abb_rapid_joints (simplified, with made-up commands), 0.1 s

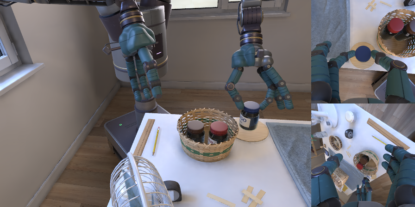R joints 72 69 75 134 55 -74 85, 632 -310 246, 49 -9 -87, -83 26 -50, 155, tips 0 -93 232, 37 90 235, 0 90 234, -37 90 235. L joints 2 58 -4 103 126 10 -83, 799 49 127, 43 -37 -82, -65 -76 1, 53, tips 0 43 231, 37 -125 232, 0 -39 234, -37 -124 232. Torso joints 223. Camera 1239 -660 632, -73 44 -53, 55 83 -8
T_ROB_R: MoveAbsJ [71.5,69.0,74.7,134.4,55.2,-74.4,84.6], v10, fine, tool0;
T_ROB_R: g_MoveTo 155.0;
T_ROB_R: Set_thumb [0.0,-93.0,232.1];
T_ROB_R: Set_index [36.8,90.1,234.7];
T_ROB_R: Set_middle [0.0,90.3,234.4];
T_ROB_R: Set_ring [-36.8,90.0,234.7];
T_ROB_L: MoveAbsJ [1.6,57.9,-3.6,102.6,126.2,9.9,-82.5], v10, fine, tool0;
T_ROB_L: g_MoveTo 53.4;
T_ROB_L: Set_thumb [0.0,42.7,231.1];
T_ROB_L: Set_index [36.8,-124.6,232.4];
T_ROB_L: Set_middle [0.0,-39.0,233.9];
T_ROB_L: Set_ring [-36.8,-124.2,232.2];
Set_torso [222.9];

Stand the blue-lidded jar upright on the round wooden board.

T_ROB_R: MoveAbsJ [71.5,69.1,74.5,134.4,55.0,-74.4,84.6], v10, fine, tool0;
T_ROB_R: g_MoveTo 155.7;
T_ROB_R: Set_thumb [0.0,-93.1,231.9];
T_ROB_R: Set_index [36.9,90.2,234.5];
T_ROB_R: Set_middle [0.0,90.4,234.3];
T_ROB_R: Set_ring [-36.9,89.3,235.1];
T_ROB_L: MoveAbsJ [1.2,59.0,-4.7,102.2,127.5,11.1,-83.5], v60, fine, tool0;
T_ROB_L: g_MoveTo 38.5;
T_ROB_L: Set_thumb [0.0,22.8,225.6];
T_ROB_L: Set_index [36.9,-124.4,232.5];
T_ROB_L: Set_middle [0.0,-8.4,224.2];
T_ROB_L: Set_ring [-36.9,-123.8,232.4];
Set_torso [224.2];
